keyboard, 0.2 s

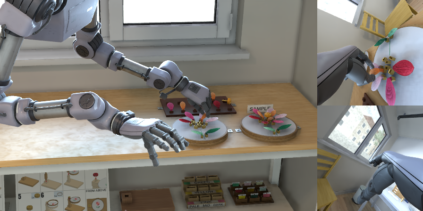R 38 678 1218, 60 71 -36, 59 -70 -40, 96, tips 15 -12 123, 26 105 124, 5 106 125, -16 106 122, -40 102 103. L 198 862 1875, 43 86 28, -73 15 66, 7, tips 12 -30 124, 22 -60 126, 5 -45 63, -12 -42 56, -28 -40 51. Base. Camera 930, 1 41 91, 100 -2 0

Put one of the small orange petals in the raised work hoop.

L> r1 thumb -4 10 1 index 1 -10 3
